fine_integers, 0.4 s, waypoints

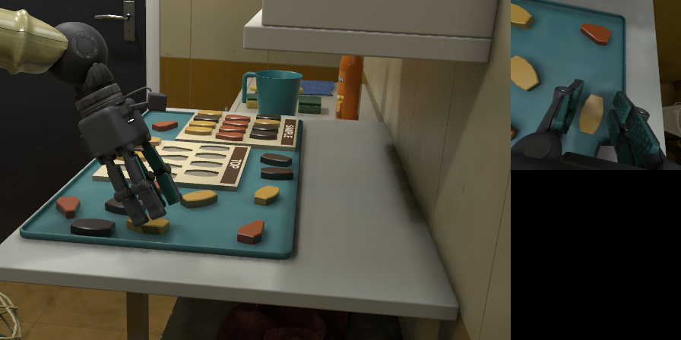R 787 -346 47, 50 -2 -87, -4 -100 0, 47. Camera 1108 -1146 390, -20 93 -32, 97 23 5
78687,-34591,4654,30248,-628,8111,4663

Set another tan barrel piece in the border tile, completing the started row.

78612,-34617,3809,30179,-828,8088,4665
